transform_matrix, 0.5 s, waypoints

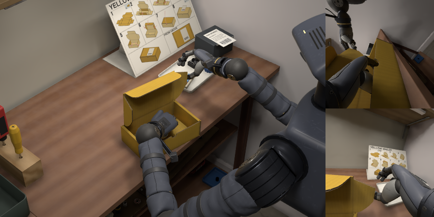R 631 -209 156, 61 26 -75, 75 -49 44, 39, tips 14 20 124, 24 74 125, 6 74 125, -10 40 66, -21 39 60. L 573 -28 22, 49 -28 -83, 8 96 -27, 34, tips 15 -26 122, 23 -75 125, 6 -75 125, -10 -40 66, -21 -39 59. Base. Camera -268 970 1227, 49 -58 -64, -76 -65 1
right matrix: 0.247 0.752 0.612 0.631 0.832 -0.488 0.264 -0.209 0.497 0.444 -0.746 0.156; gripper: 0.039; thumb: 0.014 0.020 0.124; index: 0.024 0.074 0.125; middle: 0.006 0.074 0.125; ring: -0.010 0.040 0.066; little: -0.021 0.039 0.060
left matrix: -0.869 0.082 0.488 0.573 -0.066 0.958 -0.279 -0.028 -0.491 -0.274 -0.827 0.022; gripper: 0.034; thumb: 0.015 -0.026 0.122; index: 0.023 -0.075 0.125; middle: 0.006 -0.075 0.125; ring: -0.010 -0.040 0.066; little: -0.021 -0.039 0.059
base: 0.000 0.000 0.000

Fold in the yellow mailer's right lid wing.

right matrix: 0.147 0.804 0.576 0.601 0.847 -0.404 0.347 -0.167 0.512 0.436 -0.740 0.150; gripper: 0.040; thumb: 0.016 0.018 0.124; little: -0.022 0.039 0.059
left matrix: -0.882 0.072 0.466 0.574 -0.065 0.961 -0.270 -0.020 -0.467 -0.268 -0.842 -0.001; gripper: 0.062; thumb: 0.022 0.002 0.123; index: 0.023 -0.074 0.125; middle: 0.006 -0.074 0.125
